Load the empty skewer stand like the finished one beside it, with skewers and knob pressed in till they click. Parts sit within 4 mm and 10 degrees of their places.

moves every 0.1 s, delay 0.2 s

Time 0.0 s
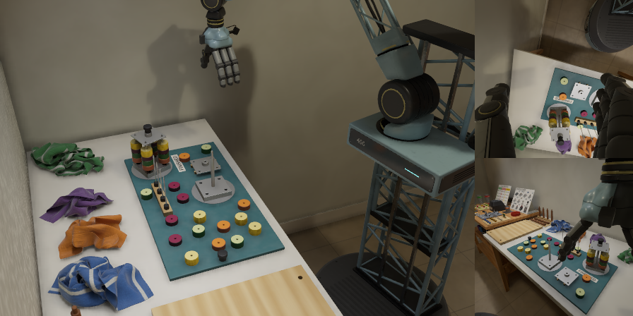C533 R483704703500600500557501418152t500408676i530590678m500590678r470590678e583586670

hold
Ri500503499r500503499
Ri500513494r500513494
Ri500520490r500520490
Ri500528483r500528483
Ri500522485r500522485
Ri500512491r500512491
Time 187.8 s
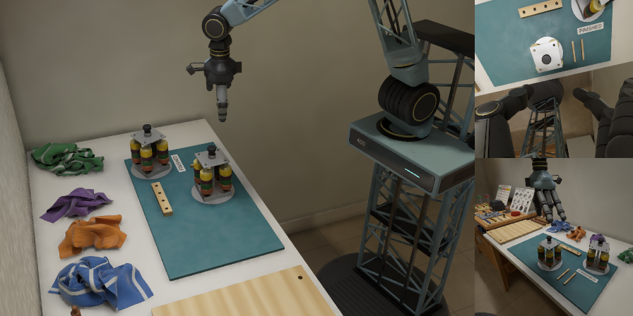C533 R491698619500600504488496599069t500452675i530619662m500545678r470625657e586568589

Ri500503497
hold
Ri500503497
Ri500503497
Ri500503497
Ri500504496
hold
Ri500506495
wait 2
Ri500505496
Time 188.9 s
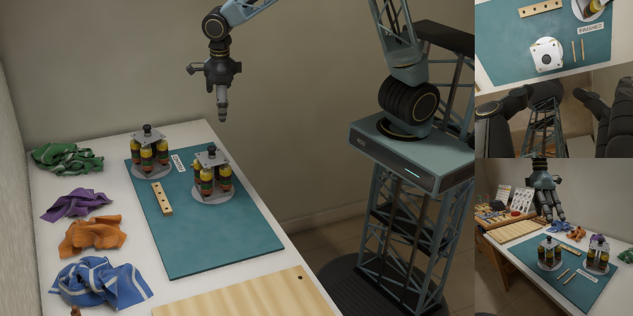C533 R491698619500600504488496599069t500452675i530616664m500545678r470625657e586568589

Ri500505496
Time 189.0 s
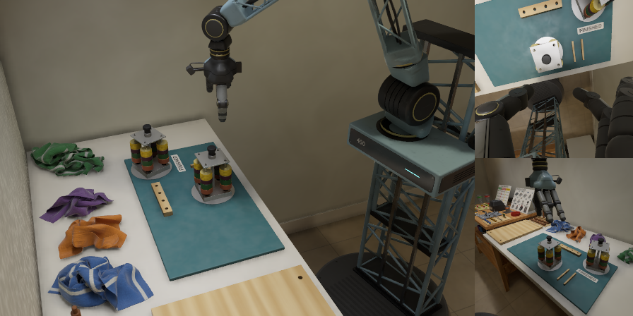C533 R491698619500600504488496599069t500452675i530617663m500545678r470625657e586568589

Ri500505496
Ri500505496
hold
hold
hold
Ri500502498
hold
hold
hold
Ri500503497
done
